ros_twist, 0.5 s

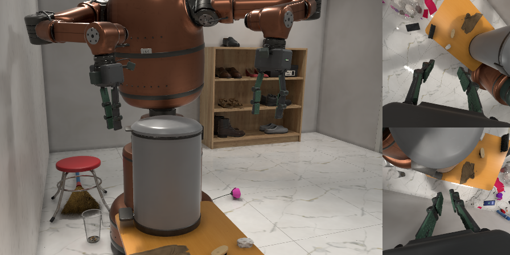R 545 141 694, -9 6 -99, 30 95 4, 23. L 361 578 743, 5 -4 -100, -36 -93 2, 72. Camera 1432 834 918, -88 -42 -21, -43 90 1

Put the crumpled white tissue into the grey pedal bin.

right_twist: {linear: {x: 0.007, y: -0.009, z: -0.146}, angular: {x: 0.12, y: 0.18, z: -0.64}}
right_gripper: {position: 0.001}
left_twist: {linear: {x: 0.007, y: -0.029, z: -0.169}, angular: {x: -0.03, y: -0.05, z: -0.30}}
left_gripper: {position: 0.072}
